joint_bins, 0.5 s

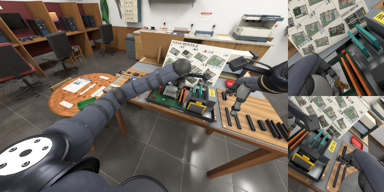R joints 106 47 -80 119 -105 92 -110, 499 -151 996, 0 0 -100, 100 0 0, 96, tips 15 -12 123, 21 106 124, 4 106 125, -13 107 122, -28 104 102. L joints 69 16 -55 92 35 -99 55, 616 46 890, 0 0 -100, -100 -3 0, 3, tips 15 -34 124, 16 -60 125, 6 -45 63, -10 -41 56, -22 -41 51. Torso joints 545. Base. Camera 125 36 1262, 66 32 -68, 44 -90 0

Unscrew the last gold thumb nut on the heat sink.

128 128 128 128 128 128 128 255 128 128 128 128 128 128 128 128 128 128 128 128 128 128 128 128 128 128 128 128 128 128 27 122 140 131 132 117 130 128 128 131 128 129 131 128 129 130 128 128 128 128
